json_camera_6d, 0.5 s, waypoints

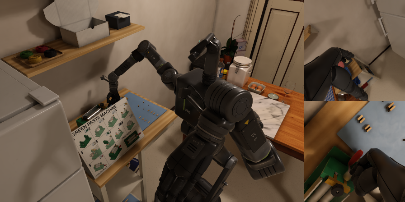R -314 38 1585, -37 91 -20, 34 33 88, 0, tips 21 44 81, 17 51 125, 6 43 75, -10 40 66, -23 38 60. L 67 189 520, 2 80 61, 77 -39 50, 96, tips 15 12 123, 21 -106 124, 4 -106 125, -13 -107 122, -28 -104 102. Base. Camera 1090, -2 -79 -61
{"right": {"position": [-0.314, 0.038, 1.585], "rotation": [-0.866, -0.256, 0.429, 0.338, 0.330, 0.881], "gripper": 0.000, "thumb": [0.021, 0.044, 0.081], "index": [0.017, 0.051, 0.125], "middle": [0.006, 0.043, 0.075], "ring": [-0.010, 0.040, 0.066], "little": [-0.023, 0.038, 0.060]}, "left": {"position": [0.067, 0.189, 0.520], "rotation": [-0.633, -0.460, 0.623, 0.774, -0.394, 0.496], "gripper": 0.096, "thumb": [0.015, 0.012, 0.123], "index": [0.021, -0.106, 0.124], "middle": [0.004, -0.106, 0.125], "ring": [-0.013, -0.107, 0.122], "little": [-0.028, -0.104, 0.102]}, "base": [0.000, 0.000, 0.000]}

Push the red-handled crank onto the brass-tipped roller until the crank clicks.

{"right": {"position": [-0.315, 0.040, 1.584], "rotation": [-0.867, -0.254, 0.429, 0.337, 0.337, 0.879], "gripper": 0.000, "thumb": [0.021, 0.044, 0.080], "index": [0.018, 0.045, 0.123], "middle": [0.006, 0.044, 0.075], "ring": [-0.010, 0.040, 0.066], "little": [-0.022, 0.039, 0.060]}, "left": {"position": [0.064, 0.191, 0.519], "rotation": [-0.634, -0.460, 0.622, 0.774, -0.395, 0.495], "gripper": 0.096, "thumb": [0.015, 0.012, 0.123], "index": [0.021, -0.106, 0.124], "middle": [0.004, -0.106, 0.125], "ring": [-0.013, -0.107, 0.122], "little": [-0.028, -0.104, 0.102]}, "base": [0.000, 0.000, 0.003]}
